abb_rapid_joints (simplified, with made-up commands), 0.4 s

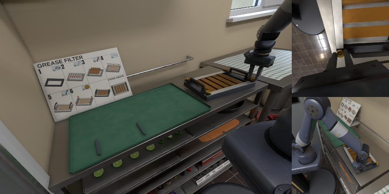R joints 28 40 88 0 51 -141, 462 -217 58, 0 0 -100, 93 38 0, 24. Torso joints 532. Base. Camera -127 449 417, 85 -9 -52, -17 -98 -10
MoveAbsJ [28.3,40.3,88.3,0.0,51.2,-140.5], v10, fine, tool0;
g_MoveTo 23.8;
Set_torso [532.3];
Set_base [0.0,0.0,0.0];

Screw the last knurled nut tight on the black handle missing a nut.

MoveAbsJ [28.2,40.5,88.5,-0.3,50.9,-88.5], v10, fine, tool0;
g_MoveTo 11.9;
Set_base [0.1,-0.1,0.0];
